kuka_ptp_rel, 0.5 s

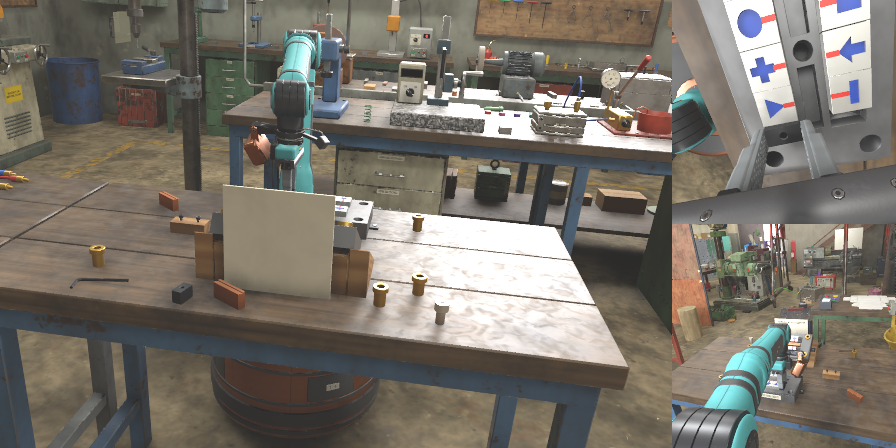R joints -20 -21 122 0 82 99, 401 128 65, -5 -1 -100, 98 20 -5, 35. Base. Camera 1677 691 524, -88 -30 -36, -34 94 5

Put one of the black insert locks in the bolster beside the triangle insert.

PTP_REL {A1 -0.17, A2 -0.79, A3 0.64, A4 -0.27, A5 -1.50, A6 0.22}
GRIP(25.3)
